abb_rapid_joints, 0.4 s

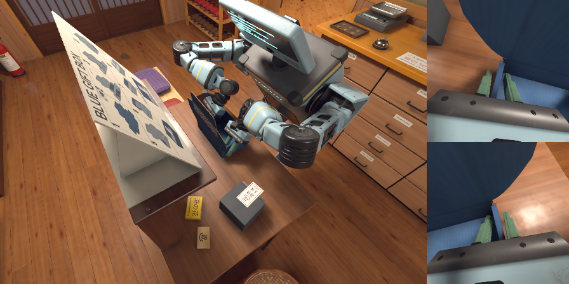R joints 129 33 -99 141 -129 103 -70, 446 -136 36, 63 -13 -77, -10 -99 8, 26. L joints 144 17 -111 134 59 -91 122, 450 74 35, 64 10 -76, 6 -99 -8, 26. Torso joints 266. Base. Camera 781 492 784, -33 -52 -79, -84 54 -1
T_ROB_R: MoveAbsJ [129.1,32.9,-99.3,141.3,-128.8,102.9,-69.6], vmax, fine, tool0;
T_ROB_R: g_MoveTo 25.8;
T_ROB_L: MoveAbsJ [144.3,17.5,-111.5,134.3,59.2,-90.6,121.5], vmax, fine, tool0;
T_ROB_L: g_MoveTo 25.6;
Set_torso [265.7];
Set_base [0.0,0.0,0.0];

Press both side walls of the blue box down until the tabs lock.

T_ROB_R: MoveAbsJ [129.2,32.0,-100.6,140.9,-129.8,103.6,-68.7], vmax, fine, tool0;
T_ROB_R: g_MoveTo 19.8;
T_ROB_L: MoveAbsJ [143.9,16.7,-112.1,134.0,58.7,-91.4,122.3], vmax, fine, tool0;
T_ROB_L: g_MoveTo 19.6;
Set_torso [266.8];
Set_base [-0.1,0.1,0.0];
